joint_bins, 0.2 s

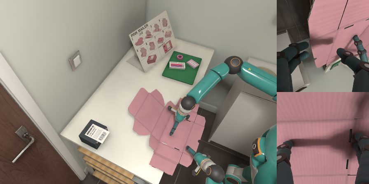R joints 115 42 -103 88 -87 62 -21, 554 -66 817, 13 -1 -99, 2 -100 1, 126, tips 0 -75 146, 12 74 147, -12 75 146. L joints 49 60 -46 139 -139 59 72, 405 64 829, 42 -56 -71, 86 0 51, 59, tips 0 38 146, 12 -37 146, -12 -38 147. Torso joints 421. Base. Camera 487 572 1880, 28 -55 -78, -89 -45 0

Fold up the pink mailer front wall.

128 128 128 128 128 128 128 255 128 127 127 128 128 128 128 128 128 125 123 124 115 125 120 120 119 128 128 128 128 128 128 128 128 128 128 128 128 128
